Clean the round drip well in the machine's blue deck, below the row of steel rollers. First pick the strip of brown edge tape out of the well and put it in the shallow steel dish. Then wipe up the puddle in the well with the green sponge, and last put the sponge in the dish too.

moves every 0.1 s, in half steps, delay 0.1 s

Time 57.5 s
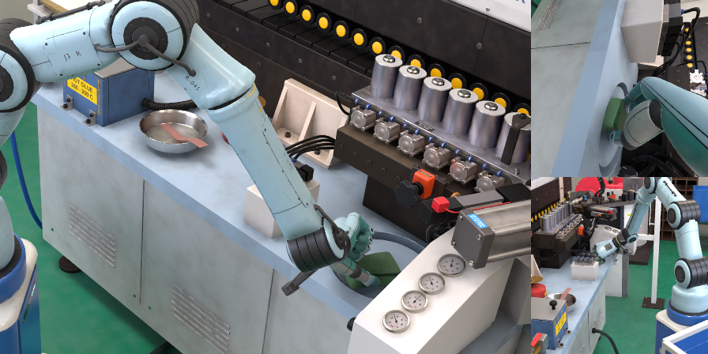C533 R574757573573567513483500599027t517525649i518587650m508551586r488548577l474547570e474631544

R492500552500542500500
R495500550500544500500
R502500551500536500500
R506500549500524500500
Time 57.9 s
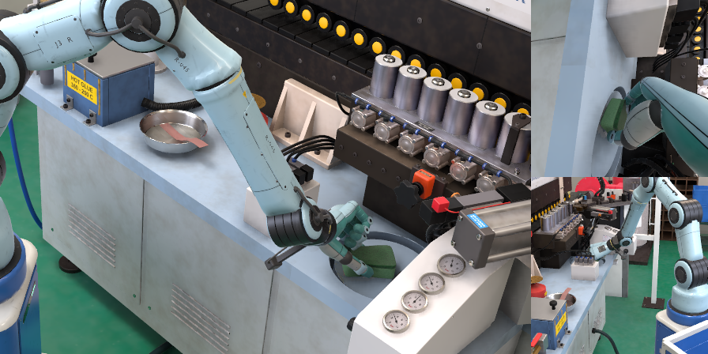C533 R574757581574567497504500600027t517525649i518587650m508551586r488548577l474547570e469628553

R492500527500510500500
R478500496499498498500
R472500469499484498500
R479500452500472500500
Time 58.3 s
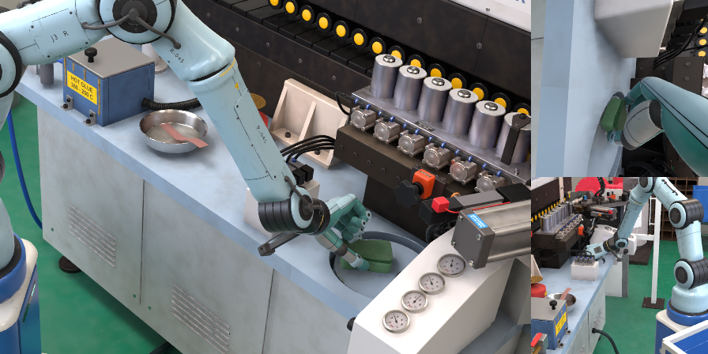C533 R571757581574567497504500600027t517525649i518587650m508551586r488548577l474547570e467627554

R490502444500462500500
R502500440500458500500
R514500438501460502500
R523492442501466502500
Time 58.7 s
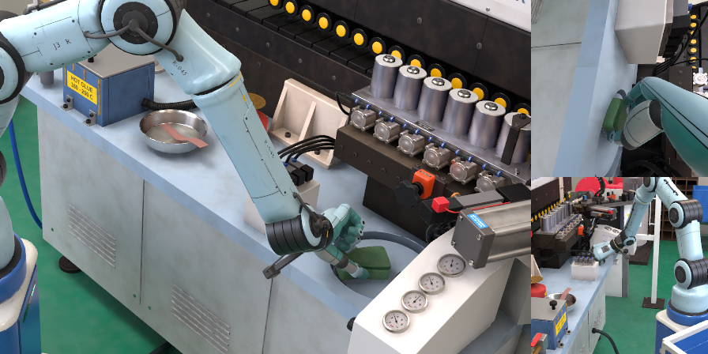C533 R571757572573566514481500598027t517525649i518587650m508551586r488548577l474547570e471629546

R521478459
R507460480
R475446488498502501500
R443442483500510500500
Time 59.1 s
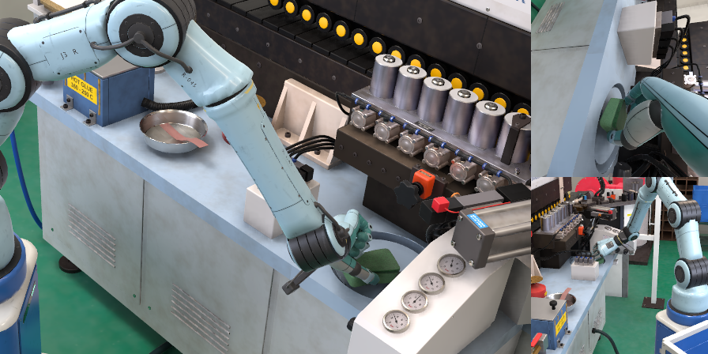C533 R572752569572567519475500597027t517525649i518587650m508551586r488548577l474547570e472628542

R417444472500516500500
R401448464500518500500
R395450461500520500500
R393452462498522501500
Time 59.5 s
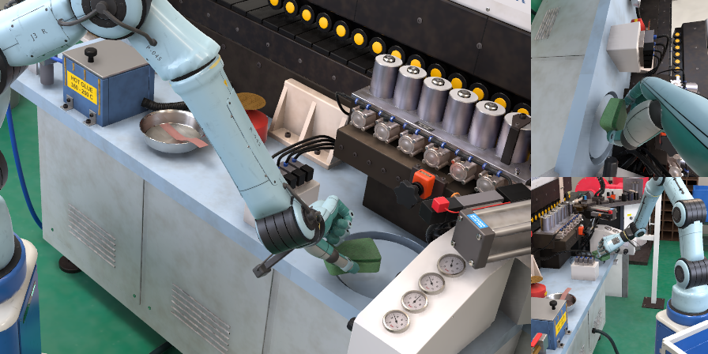C533 R556742563574566511486500599027t517525649i518587650m508551586r488548577l474547570e457618542

R404458465498520501500
R420466473499516503500
R447478481501510502500
hold
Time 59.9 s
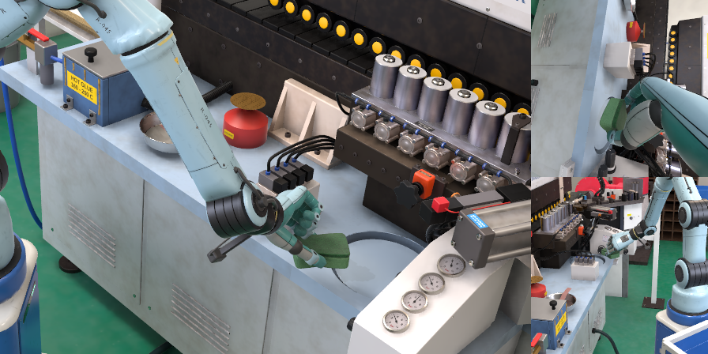C533 R544737558574567504494500600027t517525649i518587650m508551586r488548577l474547570e442610543

hold
hold
hold
R476492511
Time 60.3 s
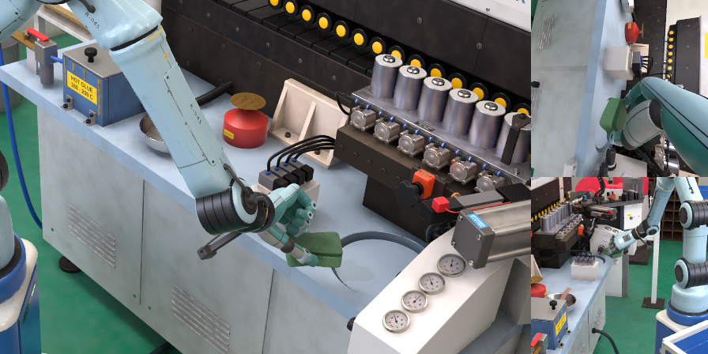C533 R543737558574567504495500600027t517525649i518587650m508551586r488548577l474547570e441610543

R447484524
R414472542
R392468556
R381468571500496500500
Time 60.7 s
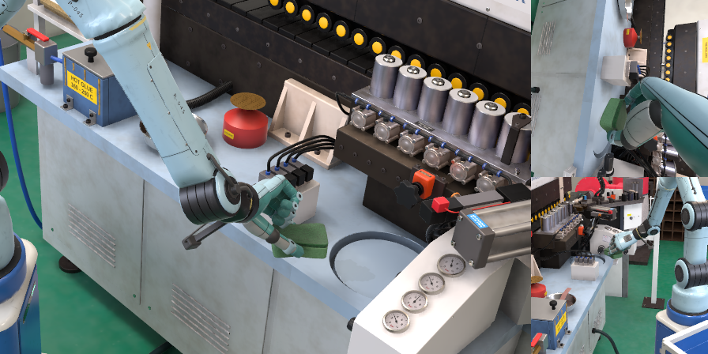C533 R530733565574567504495500600027t517525649i518587650m508551586r488548577l474547570e431606547

R378474581500492500500
R380480589500486500500
R386486595501482502500
R389490603501480502500
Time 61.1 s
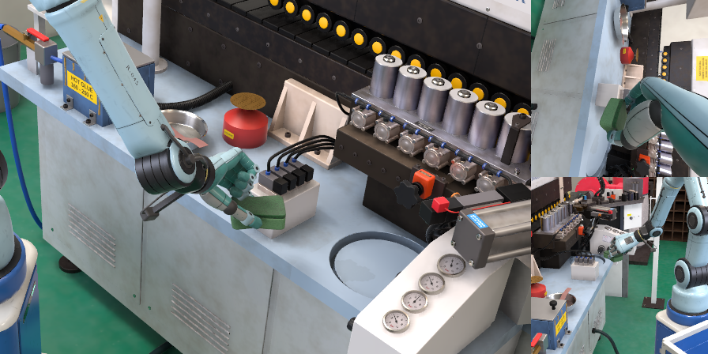C533 R513730577574566508490500599027t517525649i518587650m508551586r488548577l474547570e413601553

R394492607501478502500
R399494613501478502500
R407496618501480502500
R415496625501484502500
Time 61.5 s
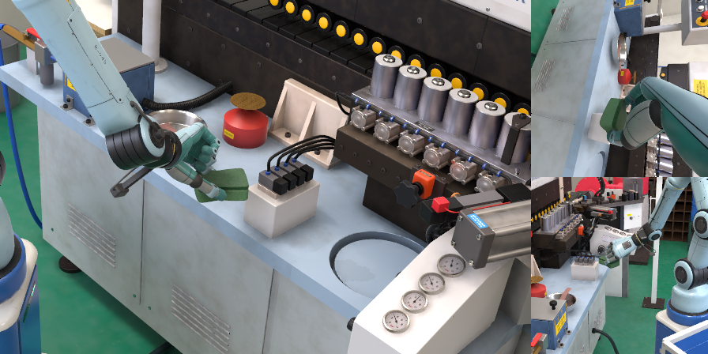C533 R496729598572567516478501598027t517525649i518587650m508551586r488548577l474547570e400600556

R422498630
R432500636502492499500
R440500641
R448502644
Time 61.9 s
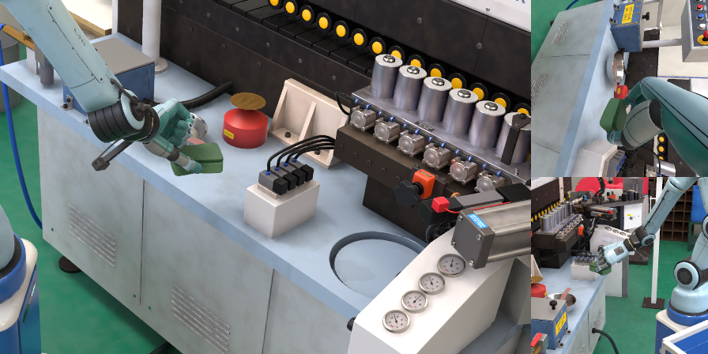C533 R485729619572567518475501597027t517525649i518587650m508551586r488548577l474547570e393601555

R451502646
R452502648
R453502650
R454504652
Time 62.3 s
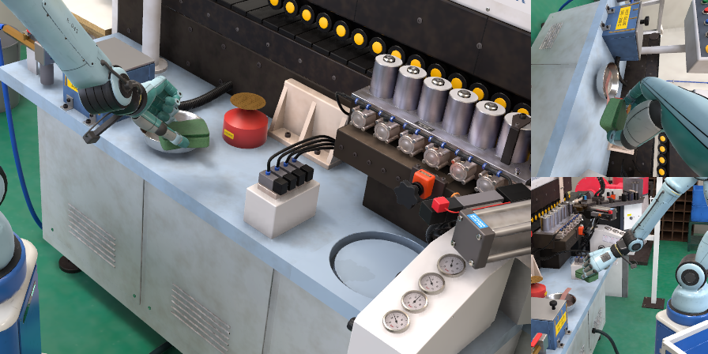C533 R479729640572567518475501597027t517525649i518587650m508551586r488548577l474547570e394605555

R454504652
R454506652
R459514644
R478538616
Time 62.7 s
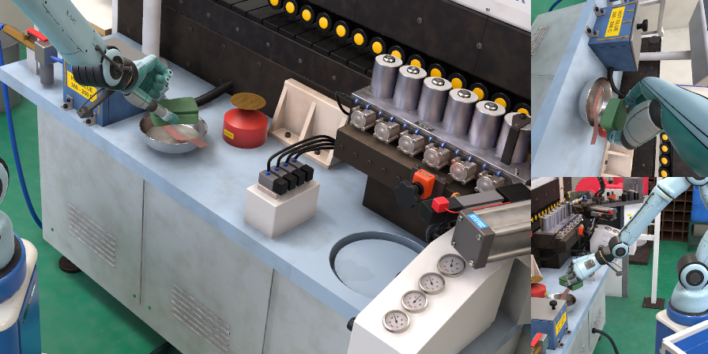C533 R472731666572567518475501597027t517525649i518587650m508551586r488548577l474547570e399610562

R500562580
R513572545
R514570522
R510562510
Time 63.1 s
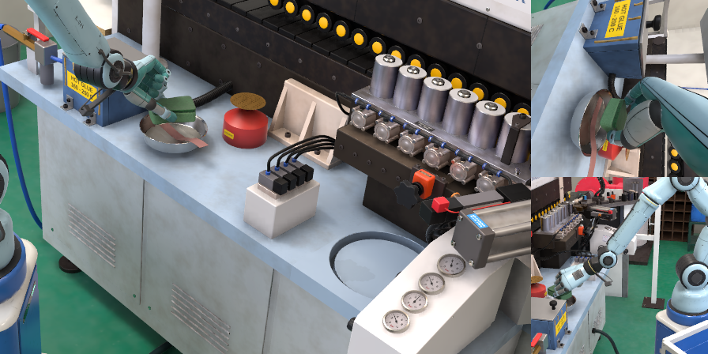C533 R473740673572567519474501597027t517525649i518587650m508551586r488548577l474547570e406615574

R506554503
R503546501
R500538500
hold
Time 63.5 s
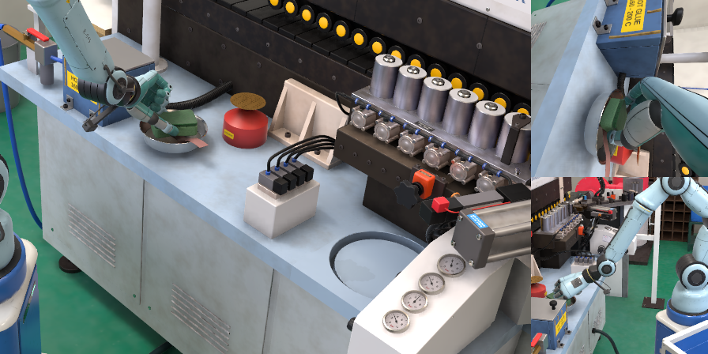C533 R474748674572567519474500597027t517525649i518587650m508551586r488548577l474547570e410618580

R500512500
hold
hold
hold
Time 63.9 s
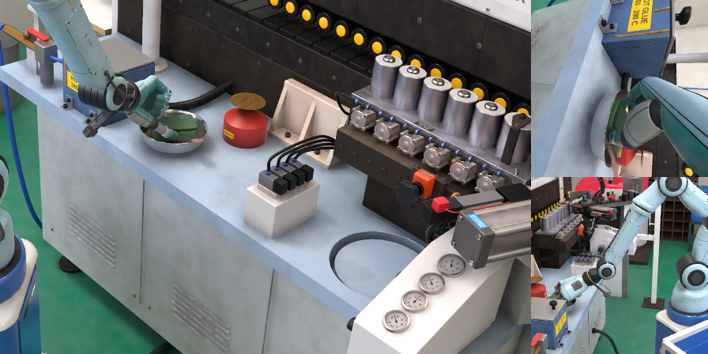C533 R474750674572567519474500597027t517525649i518587650m508551586r488548577l474547570e411619581

Ri500494499
Rt501501499i500500499m500500501r500500501
Rt501491500i500509500l500500501
Rt500484499i500515499m500501502r500500501
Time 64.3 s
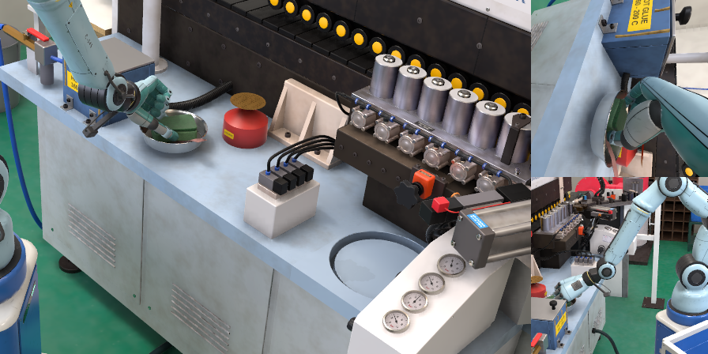C533 R474750674572567519474500597036t518519649i517594650m508551587r488548578l474547571e411619581

Rt500485499i501513499
hold
Rt500497500i500503500l501500500
hold
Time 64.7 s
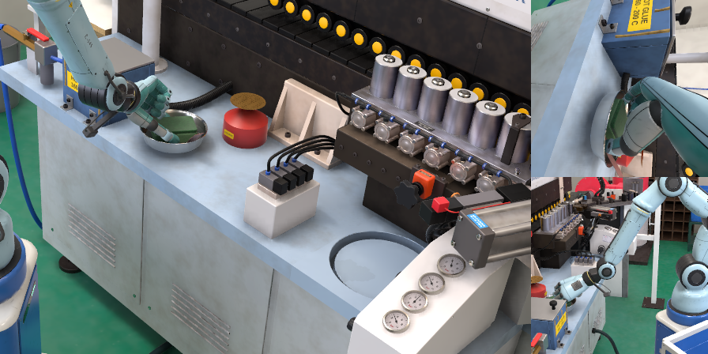C533 R474750674572567519474500597054t518507648i518604649m508552589r488548578l475547571e411619581

hold
Ri500499500
hold
hold
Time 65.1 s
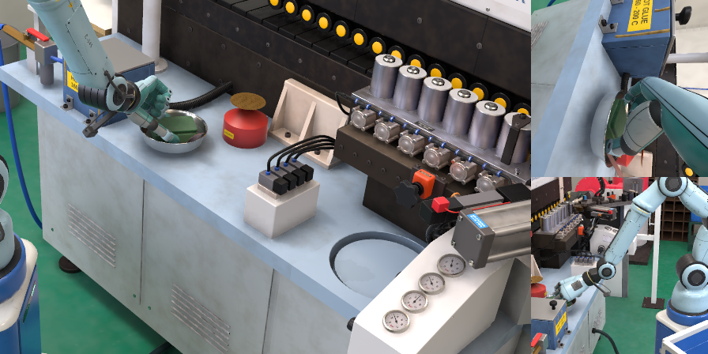C533 R474750674572567519474500597053t518507648i518604649m508552589r488548578l475547571e411619581

hold
hold
hold
hold
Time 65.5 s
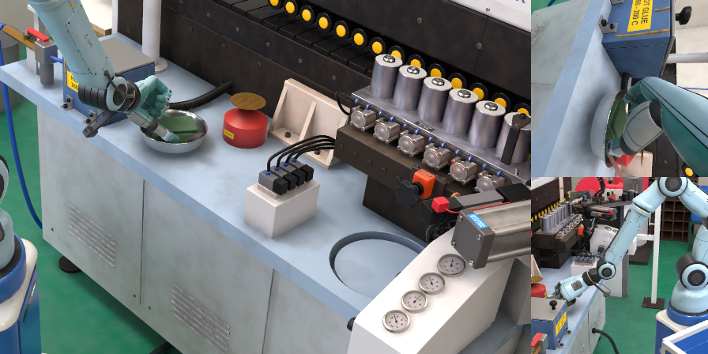C533 R474750674572567519474500597053t518507648i518603649m508552589r488548578l475547571e411619581

hold
hold
R499496498
R499480498
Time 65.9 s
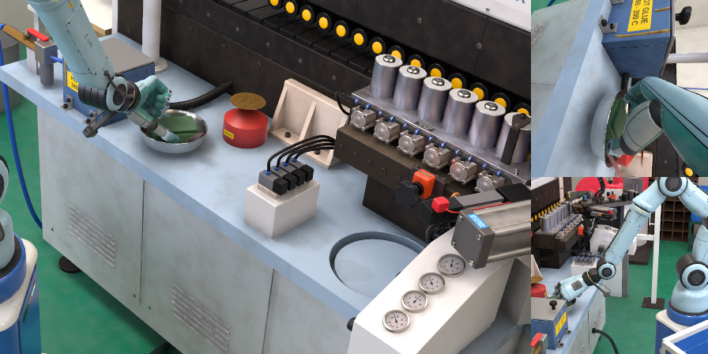C533 R474750674572567519474500597053t518507648i518603649m508552589r488548578l475547571e411619581

R500462500
R499448498
R495440496
R483432482
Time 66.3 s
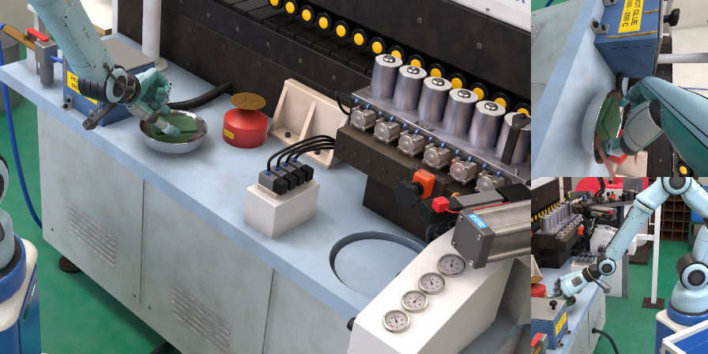C533 R474742673572567520474500597053t518507648i518603649m508552589r488548578l475547571e408616576

R468424465
R454418448
R442416434
R436414428
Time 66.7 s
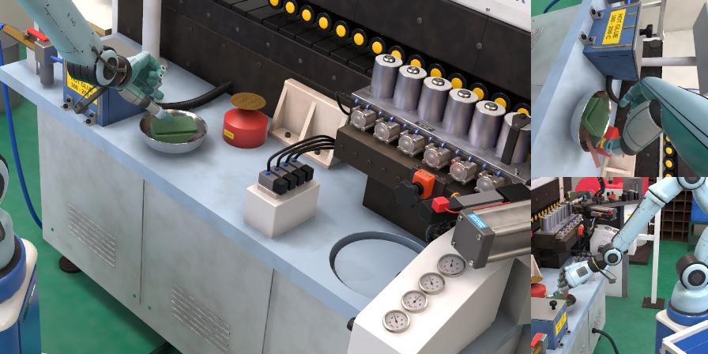C533 R468730667572566520474500596053t518507648i518603649m508552589r488548578l475547571e399611562

R436418428
R453442446
R472468469
hold
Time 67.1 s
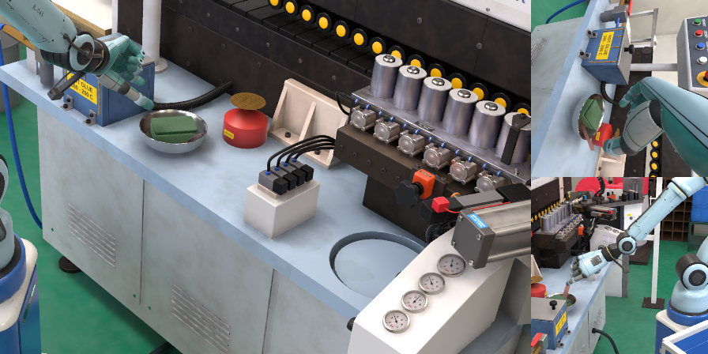C533 R459720657572566520474500596053t518507648i518603649m508552589r488548578l475547571e389609545

hold
hold
R499500498
hold
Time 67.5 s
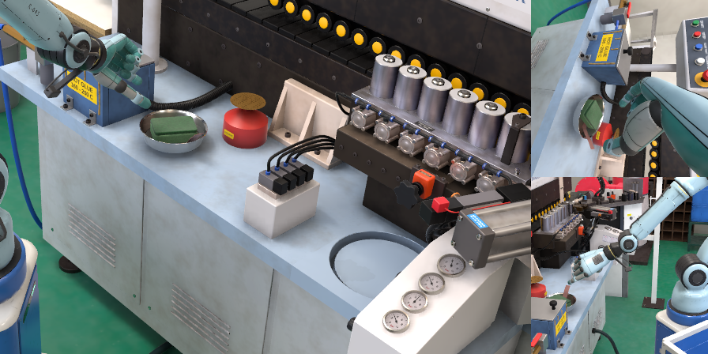C533 R459720657572567519474500597053t518507648i518603649m508552589r488548578l475547571e389608544

hold
hold
hold
hold
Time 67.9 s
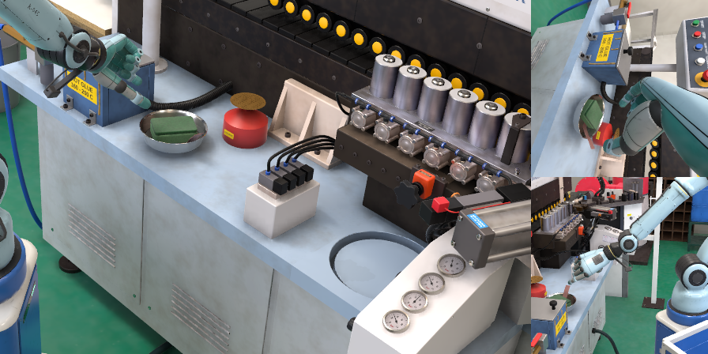C533 R459720657572567519474500597053t518507648i518603649m508552589r488548578l475547571e388608544

hold
hold
hold
hold
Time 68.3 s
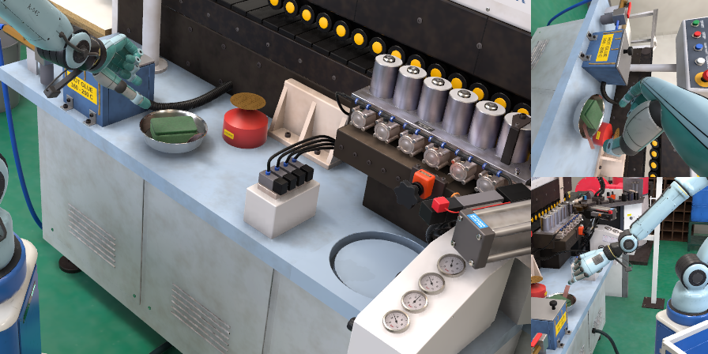C533 R459720657572567519474500597053t518507648i518603649m508552589r488548578l475547571e388608544

hold
hold
hold
hold
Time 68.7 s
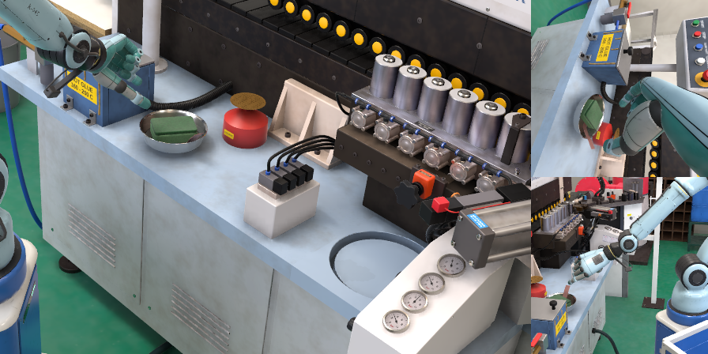C533 R459720657572567519474500597053t518507648i518603649m508552589r488548578l475547571e388608544

hold
hold
hold
hold
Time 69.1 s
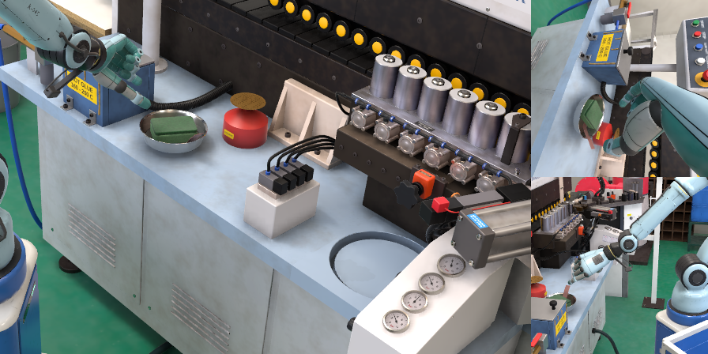C533 R459720657572567519474500597053t518507648i518603649m508552589r488548578l475547571e388608544

done
